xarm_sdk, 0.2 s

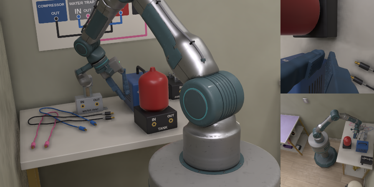R 504 287 103, 10 -48 -87, -10 87 -49, 7. Base. Camera -913 107 606, 94 8 -33, 6 -100 -5
arm.set_servo_cartesian([503.9, 287.5, 102.6, -150.5, 2.2, -172.1])
arm.set_gripper_position(70)
base.move(0.0, 0.0, 0.0)

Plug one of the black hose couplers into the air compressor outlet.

arm.set_servo_cartesian([504.6, 301.4, 106.2, -159.8, 3.2, -184.5])
arm.set_gripper_position(117)
base.move(-0.2, -0.1, 0.0)
